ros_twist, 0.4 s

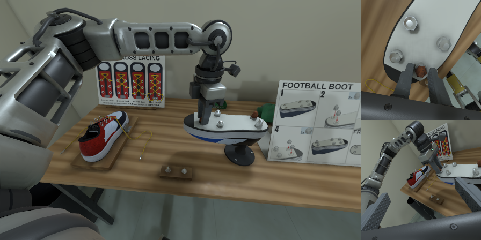R 299 -192 340, 28 95 -16, 88 -32 -37, 110. L 432 96 192, 0 0 -100, -81 -59 0, 26. Base. Camera 119 35 428, 72 32 -62, 41 -91 0

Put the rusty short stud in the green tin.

right_twist: {linear: {x: 0.000, y: 0.000, z: 0.000}, angular: {x: 0.00, y: 0.00, z: 0.00}}
right_gripper: {position: 0.110}
left_twist: {linear: {x: 0.000, y: 0.000, z: -0.001}, angular: {x: 0.00, y: -0.01, z: -2.07}}
left_gripper: {position: 0.026}
cmd_vel: {linear: {x: 0.000, y: 0.000}, angular: {z: 0.000}}
